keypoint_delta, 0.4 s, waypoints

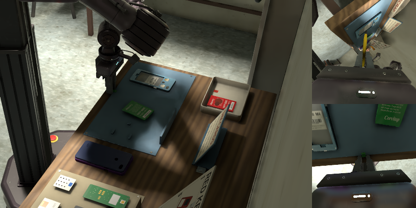R -111 948 1186, 0 100 0, -35 0 -94, 13. L -45 861 1355, 4 38 -92, 65 -71 -27, 8. Base. Camera 1741, 3 65 76, 100 -4 0

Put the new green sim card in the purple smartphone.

R500500500498499496501500504 L500500500495506502505494498 B500500500
